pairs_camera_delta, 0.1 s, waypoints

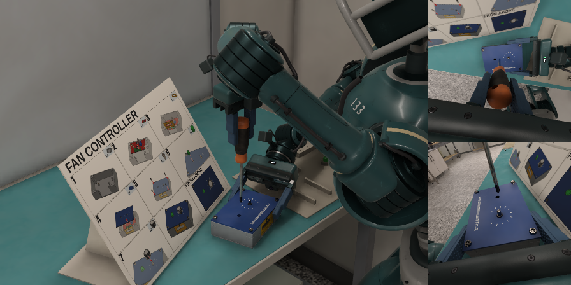R 89 140 1579, -45 75 -49, -87 -23 44, 100. L 54 -15 1454, 0 87 49, 76 -32 56, 33. Base. Camera 1783, -2 -87 -49

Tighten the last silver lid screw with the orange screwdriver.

R: position x=+0 y=+0 z=-1 rotation rx=+0.0 ry=-0.1 rz=+0.0 grip=-10 | L: position x=-32 y=+9 z=-14 rotation rx=-1.3 ry=-33.5 rz=-18.4 grip=-33 | base forward=+0 left=+0 turn_left=+0.0
